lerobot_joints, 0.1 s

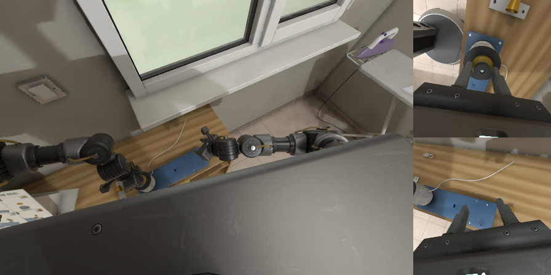R joints 27 33 -79 116 -7 -57 -127, 400 -45 172, 49 45 -75, 67 -74 0, 60. L joints 60 39 -106 119 -68 -37 92, 318 247 140, 0 -1 -100, 96 28 0, 42. Torso joints 914. Base. Camera 111 -15 849, 43 -11 -90, -24 -97 0
{"right_j1.pos": 27.2, "right_j2.pos": 32.6, "right_j3.pos": -79.1, "right_j4.pos": 116.2, "right_j5.pos": -6.9, "right_j6.pos": -56.7, "right_j7.pos": -126.8, "right_grip.pos": 54, "left_j1.pos": 60.1, "left_j2.pos": 39.2, "left_j3.pos": -106.4, "left_j4.pos": 119.0, "left_j5.pos": -68.1, "left_j6.pos": -37.0, "left_j7.pos": 92.0, "left_grip.pos": 38, "t1.pos": 914.2, "forward.pos": 0.0, "left.pos": 0.0, "turn_left.pos": 0.0}

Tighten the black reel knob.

{"right_j1.pos": 27.2, "right_j2.pos": 32.6, "right_j3.pos": -79.1, "right_j4.pos": 116.2, "right_j5.pos": -6.9, "right_j6.pos": -56.7, "right_j7.pos": -126.7, "right_grip.pos": 54, "left_j1.pos": 60.1, "left_j2.pos": 39.2, "left_j3.pos": -106.4, "left_j4.pos": 119.0, "left_j5.pos": -68.1, "left_j6.pos": -37.0, "left_j7.pos": 91.9, "left_grip.pos": 2, "t1.pos": 914.1, "forward.pos": 0.0, "left.pos": 0.0, "turn_left.pos": 0.0}
